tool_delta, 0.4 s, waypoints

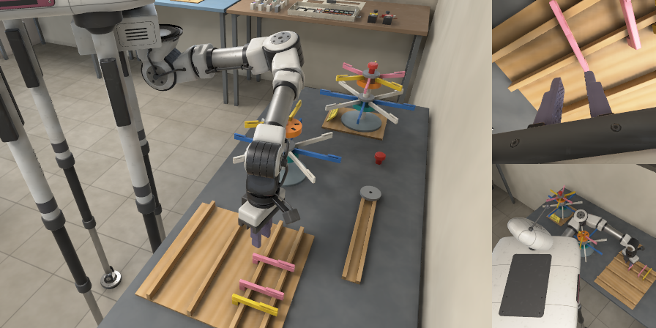R 31 649 568, 0 100 0, -60 0 -80, 28. Base. Camera 1538, 0 61 79, 100 1 0

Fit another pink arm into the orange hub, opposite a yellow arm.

R501516543500500472501 B500500500
